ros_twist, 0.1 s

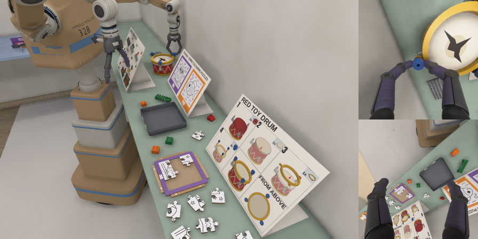R 338 -286 338, 0 0 -100, 21 98 0, 126, tips 0 -74 146, 0 74 147. L 429 447 116, 0 0 -100, -95 -30 0, 20, tips 0 19 145, 0 -18 146. Base. Camera 729 -1078 765, -14 77 -63, 99 16 -2

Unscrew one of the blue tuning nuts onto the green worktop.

right_twist: {linear: {x: 0.000, y: 0.000, z: 0.000}, angular: {x: 0.00, y: 0.00, z: 0.00}}
right_gripper: {position: 0.126}
right_thumb: {thumb_x: 0.000, thumb_y: 0.000, thumb_z: 0.000}
right_index: {index_x: 0.000, index_y: 0.000, index_z: 0.000}
left_twist: {linear: {x: 0.001, y: -0.001, z: -0.003}, angular: {x: 0.03, y: -0.07, z: 1.81}}
left_gripper: {position: 0.005}
left_thumb: {thumb_x: 0.000, thumb_y: 0.000, thumb_z: 0.000}
left_index: {index_x: 0.000, index_y: 0.000, index_z: 0.000}
cmd_vel: {linear: {x: 0.000, y: 0.000}, angular: {z: 0.00}}
